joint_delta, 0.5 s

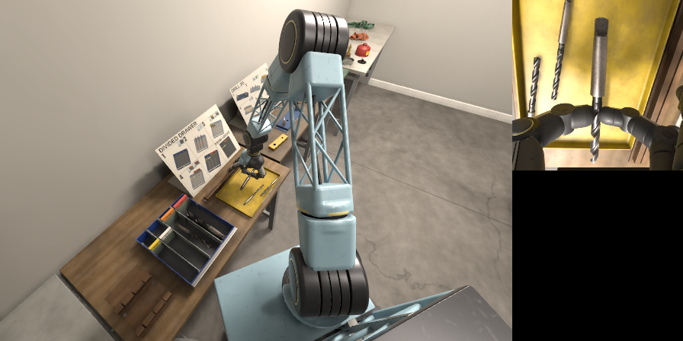R joints 18 45 15 116 -20 17 -31, 657 -42 69, 8 7 -99, 74 66 10, 4, tips 0 -16 157, 30 107 170, 0 11 160, -30 108 170. Torso joints 596. Camera 11 176 942, 59 -23 -78, -36 -93 0

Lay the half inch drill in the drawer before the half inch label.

R416398472563498524684496t500514491i500491505m500477484r500491506
